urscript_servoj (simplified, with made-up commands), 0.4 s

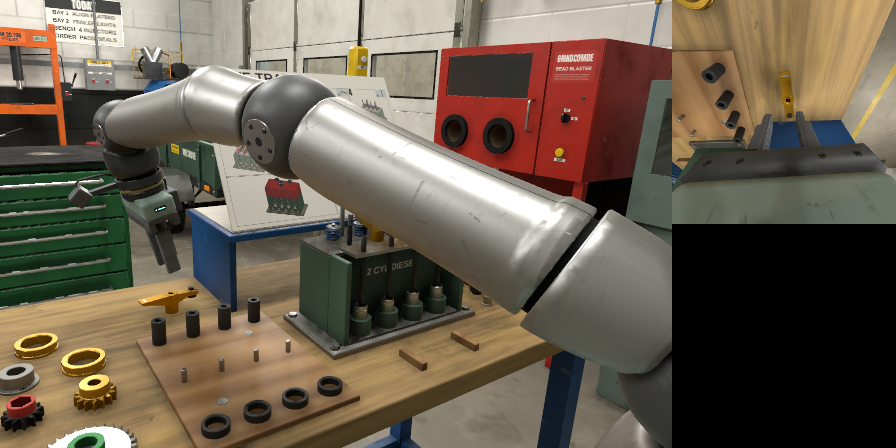R joints -22 65 -16 36 0 82 -80, 735 159 88, 4 -25 -97, 100 8 1, 33. Torso joints 458. Base. Camera -55 367 366, 80 -54 -26, -55 -83 4
servoj([-0.3849, 1.1299, -0.2717, 0.6349, -0.0082, 1.4233, -1.3879])
rq_move(178)
set_torso([0.458])
set_base([0.000, 0.000, 0.0000])

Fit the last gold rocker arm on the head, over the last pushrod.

servoj([-0.3673, 1.2120, -0.2590, 0.5244, -0.0135, 1.4552, -1.4246])
